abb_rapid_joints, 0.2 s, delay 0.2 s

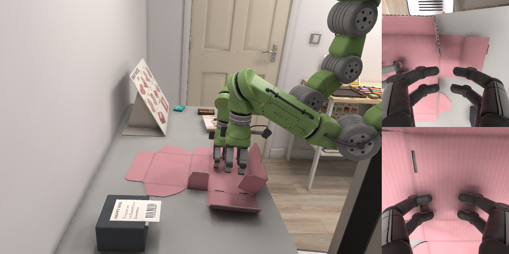R joints -19 -4 38 65 139 120 67, 476 -63 0, 1 1 -100, -1 100 1, 44, tips 18 -30 130, 18 30 130, -18 30 130, -18 -30 130. L joints -9 -14 51 78 113 156 30, 455 136 107, 0 0 -100, 3 100 0, 23, tips 18 20 130, 18 -18 129, -18 -18 130, -18 18 130. Torso joints 747. Base. Camera 563 852 543, 3 -92 -40, -100 -6 6
T_ROB_R: MoveAbsJ [-18.6,-4.5,37.9,64.5,139.3,120.2,67.2], vmax, fine, tool0;
T_ROB_R: g_MoveTo 44.3;
T_ROB_R: Set_thumb [17.9,-30.0,130.3];
T_ROB_R: Set_index [18.4,30.3,130.2];
T_ROB_R: Set_middle [-18.4,30.0,130.4];
T_ROB_R: Set_ring [-18.4,-30.3,130.2];
T_ROB_L: MoveAbsJ [-9.3,-13.5,50.9,78.3,112.8,156.1,30.3], vmax, fine, tool0;
T_ROB_L: g_MoveTo 22.7;
T_ROB_L: Set_thumb [18.3,20.3,129.8];
T_ROB_L: Set_index [18.4,-18.4,129.4];
T_ROB_L: Set_middle [-18.4,-18.5,129.6];
T_ROB_L: Set_ring [-18.4,17.6,129.6];
Set_torso [746.7];
Set_base [0.0,0.0,0.0];

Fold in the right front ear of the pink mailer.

T_ROB_R: MoveAbsJ [-18.2,-7.6,42.4,66.5,135.4,126.4,63.1], vmax, fine, tool0;
T_ROB_R: g_MoveTo 92.1;
T_ROB_R: Set_thumb [19.0,-51.5,145.2];
T_ROB_R: Set_index [18.4,60.2,148.3];
T_ROB_R: Set_middle [-18.4,47.9,147.7];
T_ROB_R: Set_ring [-18.4,-50.9,149.6];
T_ROB_L: MoveAbsJ [-13.3,-10.1,47.8,77.8,113.2,155.8,34.6], vmax, fine, tool0;
T_ROB_L: g_MoveTo 24.1;
T_ROB_L: Set_thumb [18.3,20.4,129.7];
T_ROB_L: Set_index [18.4,-20.2,130.3];
T_ROB_L: Set_middle [-18.4,-20.2,130.6];
T_ROB_L: Set_ring [-18.4,20.1,130.5];
Set_base [0.1,0.0,0.0];
